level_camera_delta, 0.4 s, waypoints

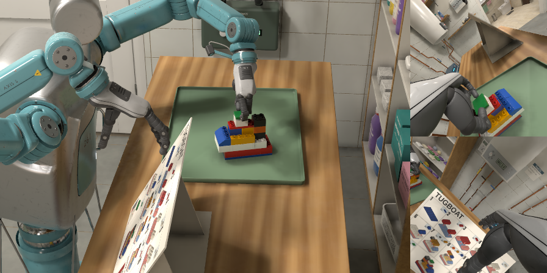R -148 716 1085, 0 100 0, 100 0 -9, 96, tips 15 -12 123, 21 106 124, 4 106 125. L 80 922 1521, -3 100 -1, -16 0 99, 16, tips 17 -25 107, 17 -68 108, 6 -45 63. Base. Camera 1036, -1 54 84, 100 1 0

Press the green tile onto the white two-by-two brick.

R500500500 L501509500500500500485t501481492i503518491m500500500 B500501500
